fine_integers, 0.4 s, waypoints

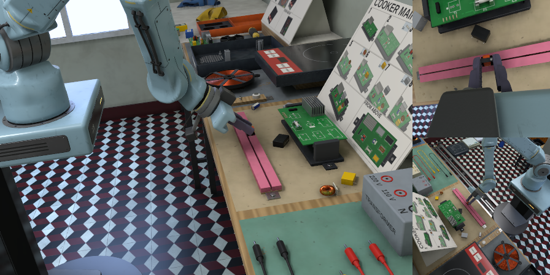R 531 -143 58, 76 -3 -64, -2 -100 1, 19. Camera 383 -993 469, 6 89 -45, 99 -12 -10
53103,-14281,5810,28288,-265,13150,1881

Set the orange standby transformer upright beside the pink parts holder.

52952,-14238,3933,28055,-286,13058,0
